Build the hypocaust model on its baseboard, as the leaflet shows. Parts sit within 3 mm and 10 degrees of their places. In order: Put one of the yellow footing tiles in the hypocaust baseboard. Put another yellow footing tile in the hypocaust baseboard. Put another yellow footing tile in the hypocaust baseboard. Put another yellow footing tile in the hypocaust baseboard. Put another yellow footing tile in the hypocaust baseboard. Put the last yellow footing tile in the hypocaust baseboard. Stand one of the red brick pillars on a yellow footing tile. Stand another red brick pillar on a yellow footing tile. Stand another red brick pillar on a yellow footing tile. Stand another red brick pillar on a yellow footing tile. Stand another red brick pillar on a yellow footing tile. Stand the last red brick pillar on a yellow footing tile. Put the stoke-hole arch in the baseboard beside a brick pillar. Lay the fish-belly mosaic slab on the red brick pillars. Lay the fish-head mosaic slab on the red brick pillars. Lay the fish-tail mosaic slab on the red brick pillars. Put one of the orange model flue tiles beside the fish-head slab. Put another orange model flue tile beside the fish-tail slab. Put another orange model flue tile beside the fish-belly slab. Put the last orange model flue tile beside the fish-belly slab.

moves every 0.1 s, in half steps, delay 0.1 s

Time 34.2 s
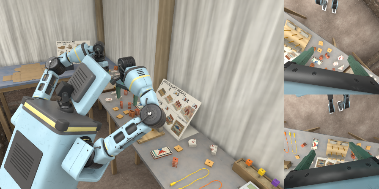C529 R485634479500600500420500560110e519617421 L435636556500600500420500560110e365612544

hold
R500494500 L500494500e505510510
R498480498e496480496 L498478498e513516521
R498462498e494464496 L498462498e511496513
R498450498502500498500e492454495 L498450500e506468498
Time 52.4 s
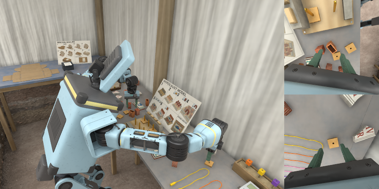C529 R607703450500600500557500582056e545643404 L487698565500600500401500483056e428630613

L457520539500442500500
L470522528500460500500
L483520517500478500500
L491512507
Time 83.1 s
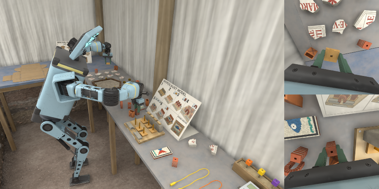C529 R499711572500600501560500420029e460644506 L405695792500600500400500493042e345642744

R500472500 L524496443500508500500
R500450498 L529496422500510500500
R503438488 L534496406500512500500
R506432476 L539496400498512500500
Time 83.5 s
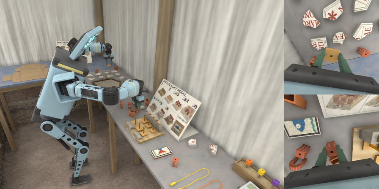C529 R499704572500600501560500420029e459642506 L410695778500600501400500499042e342643744

R508434464 L539498398498512500500e504494502
R511440457 L539498398498512500500e512490501
R511448459e493486486 L539498398498512500500e520488499
R508460464e489488481 L539498398498512500500
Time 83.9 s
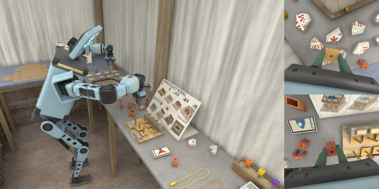C529 R501690564500600501561500420029e456636501 L419694757500600501400500508042e342642744

R506470474 L541496398498512500500
R503480484 L541496398500514500500
L539498400500514500500
L539496400498512500500
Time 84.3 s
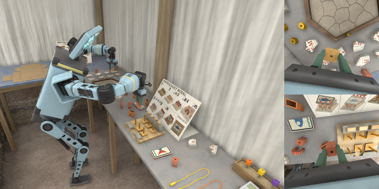C529 R502685559500600501560500420029e454635498 L427693734500600501402499518042e350639744

R500500500 L539496400498512500500
L539496398500512500500
L539496398500512500500
Re502500500 L539498398498512500500e572470475
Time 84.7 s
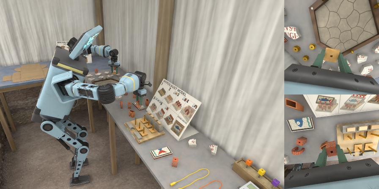C529 R502685559500600500561500420029e454634498 L436692713499600501404499526042e363637742

L539496400498512500500e574466469
L539494400500512500500
L539498398500514500500
L541494398498514498500
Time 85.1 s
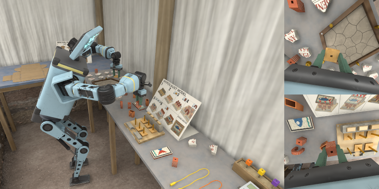C529 R502685559500600500560500420029e454635498 L444692691499600501406499535042e379632735

L539498400498512500500e575486449
Re500494502 L539496400500512500500
L539496400500512500500
L539496398498512500500
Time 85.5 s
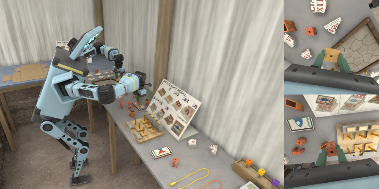C529 R502685559500600500561500420029e454635498 L452691669499600501410499544042e396629724

L539498398498512500500
L539496398500514498500
L539496400500514498500
L539496400500512500500e552498413
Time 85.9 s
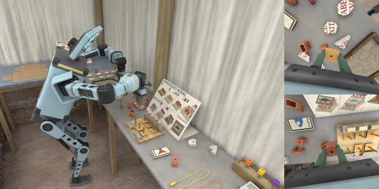C529 R502685559500600500561500420029e454634498 L461690647499600501415499553042e411629708

L536498404500512500500e546498411
L534502414500510498500e537504418
L524508437498508498500e526508442
L514512463
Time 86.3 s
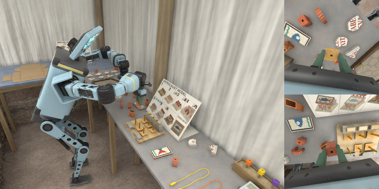C529 R502685559500600500561500420029e454634498 L468690627499600501420499559042e421629689

L505510486
hold
L500500500
hold
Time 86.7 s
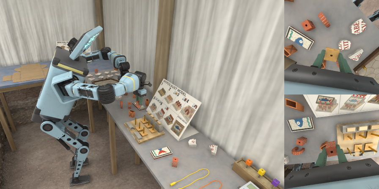C529 R502685559500600500561500420029e454634498 L469692624500600500420500560042e423630685

hold
B501496495
B503489488
B505481479
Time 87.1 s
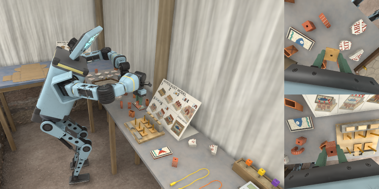C529 R502684557500600500560500420029e454634497 L470692622500600500421500561042e423630684

B507474473
B508470468
B508468466
B508469466
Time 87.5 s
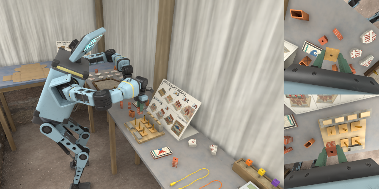C529 R505685534500600500553500415029e452634480 L479692602500600500426500567042e435630669

B507472469
B506477474
B504483482
B502491490
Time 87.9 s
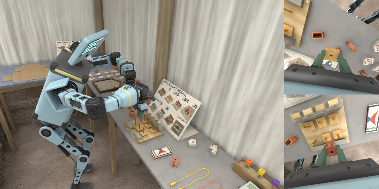C529 R505685510500600501545501411029e447634460 L485692580500600500432500574042e449630650

B502496495
B504493491
B508485481
B512477471
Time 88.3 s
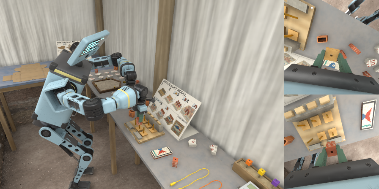C529 R504684504500600500543500410029e446634455 L486692575500600499434500575042e452630644

B515471465
B516468462
B515468462
B514472466
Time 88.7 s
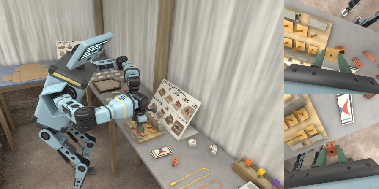C529 R504685476500600500533500406029e441634436 L494692549500600500443500582042e466631624

B511477472
L500500502500502500500 B508485481
B504493491
hold
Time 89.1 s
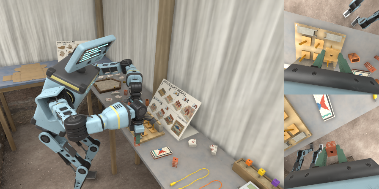C529 R502685457500600501526501403029e435634420 L497692530500600501450499587042e476631605

hold
hold
hold
hold
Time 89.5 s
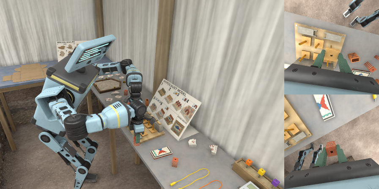C529 R502685458500600500526500403029e435634420 L497692531500600500450500586042e476631604

hold
hold
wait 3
L500512500
L500524500
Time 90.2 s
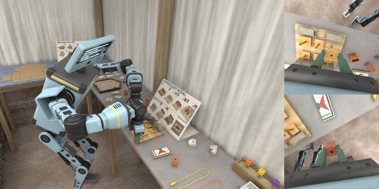C529 R502685458500600500526500403029e435634420 L497692530500600500450500586042e476631604

L500528500
L502526500
L500532500
L500540500
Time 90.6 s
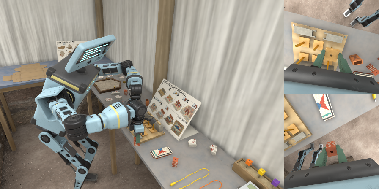C529 R502685458500600500526500403029e435634420 L497697530500600500450500586042e477633604

L498556500
L498562500
L498550498
L498532498500500500510
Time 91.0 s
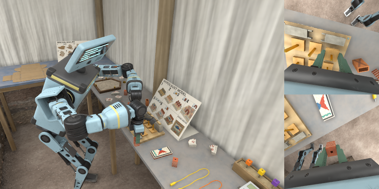C529 R502685458500600500526500403029e435634420 L497708531500600501450500587042e478639604

L498514498498500500507
hold
L500500502500500500500
hold
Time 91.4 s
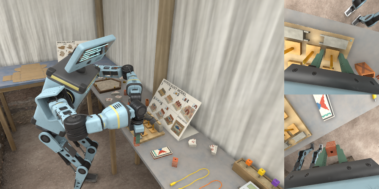C529 R502685458500600500526500403029e435634420 L497713530500600500450500587049e478642603

hold
hold
R503500508 L500486500
R509500519500498500500 L500466500
R518500535500494500500 L502440500
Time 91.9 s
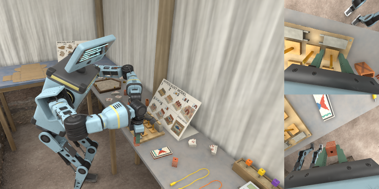C529 R502685458500600500526500403029e435634420 L497712530500600500450500587049e478641603

R525500552500492500500 L502424504500498500495
R530500566500492500500 L497430522500494500500
R533500572500490498500 L489452543500490500500e497464544
R535500576500490498500e549492551 L483476571500484500500e497470572
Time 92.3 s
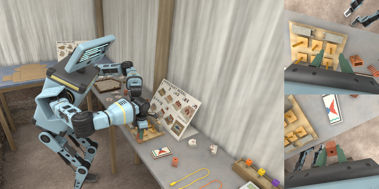C529 R507685469500600500530500405029e443634426 L497697532500600500448500586049e477634606

R535498576500490500500 L480492593500480500500e492482594
R537498579500490500500 L477498603500478502500e487490603
R535502578500490500500 L475504605500478502500e481496601
R537500577502490498500 L477502605500478500500e474492598
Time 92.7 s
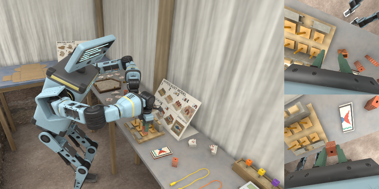C529 R515685485500600500538500407029e453633439 L492694551500600500437500578044e476629625

R535500574502490498500 L475504605502478500500
R535498576500490498500 L475502605502478502500
R535502574500490498500 L475504605500478502500
R532504568500490498500 L477502605500476500500
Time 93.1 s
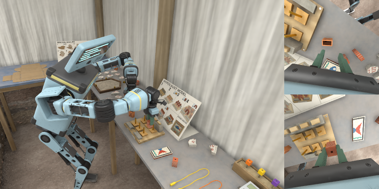C529 R523685502501600501545501411029e462633454 L487695573500600500425500566044e469629647

R526508556500492500500 L477502605502476500500e438504592
R518510537500494500500 L475502605502478502500e432508586
R509510519 L475502605500478502500e424516583
R504506506 L477502605500478500500e417520581
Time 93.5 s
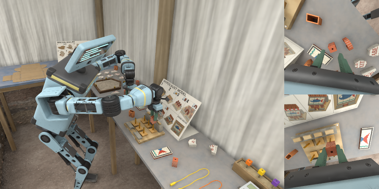C529 R528686514501600501550501413029e466635467 L482696596500600500415500552044e455631668

R500504502 L477502605502478500500e413522572
R500500500 L475504605502478500500
L475502603500478500500
L477502605500478500500
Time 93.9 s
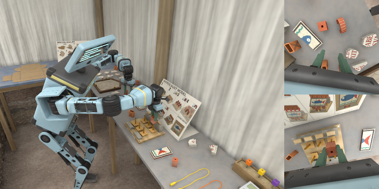C529 R529687515501600501550501414029e467635468 L477696619500600500407500537044e436636684

L477502605502478500500
L477504601502478500500
L480508591502480500500
L486512565500486502500
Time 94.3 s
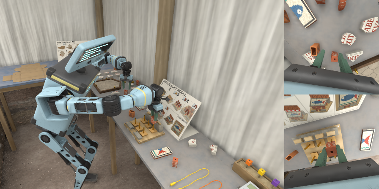C529 R529687515501600501550501414029e467635468 L472697641501600500402501521044e415645693

L492516538500492502500
L497510516502496500500
L500504504
hold
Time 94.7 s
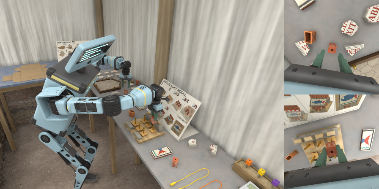C529 R529687515501600501550501414029e467635468 L470699651500600500401500514044e407648695

hold
R500508502 L498516500
R500518502 L498532502500498500500
R500522502 L498550502
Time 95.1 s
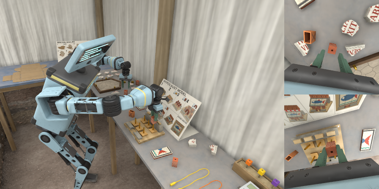C529 R529688515501600501550501414029e467635468 L469702651500600500401500513044e407648695

R502522500 L500556500500498498478
R502526500 L500546500
R500534500 L500528500500500500500
R500548500
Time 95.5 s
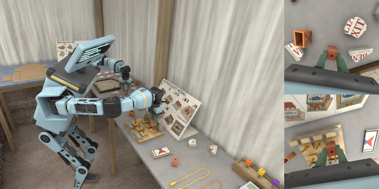C529 R529694515501600501550501414029e467638468 L469711651501600500401501512030e406649695

R502552500 L500514500
R502540502
R502526502498500500510
R502510502498500500509
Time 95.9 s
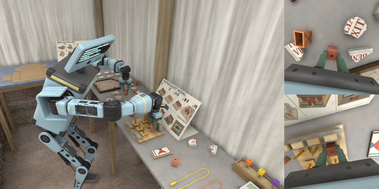C529 R529703515501600501550501413030e468643468 L469711651500600500401500512030e406649695

hold
R502500500
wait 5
R504502502
hold
hold
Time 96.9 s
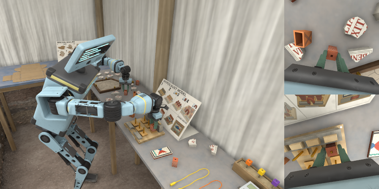C529 R529704515501600501550500413038e468644468 L469711651500600500401500512030e407649695

hold
R500490500 L500498500
R500480500 L500480500
R500462498 L503450492500502500500
R497452490 L503434480500504500500
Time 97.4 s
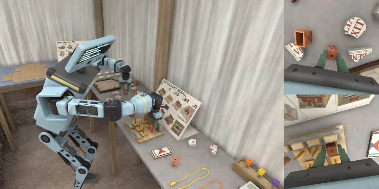C529 R529702516501600501550500413038e468643468 L470709651500600500401500512030e406649695

R494460474 L511444451500512500500
R491478455 L519468421500518500500
R486492437 L526482402500522500500
R481500423500500502500 L527486392500524502500
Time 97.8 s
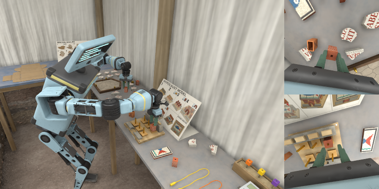C529 R528694510501600500550500414038e466639463 L472698641501600500402501520030e415646693

R479504416e472494432 L525486389500524500500e605442453
R479502416 L525486391500524500500e600440442
R479502416 L525484393500524500500e594454436
R479504416 L525488391498524500500e591464426
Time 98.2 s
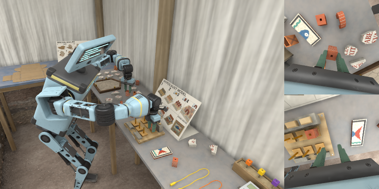C529 R524694493501600500550500414038e460637449 L477695618500600501407500537030e438635683

R479504416 L527486392498524500500
R479500416 L527486392498524500500
R477504416 L525488391500522500500
R479502418 L525486393500522500500e564484406
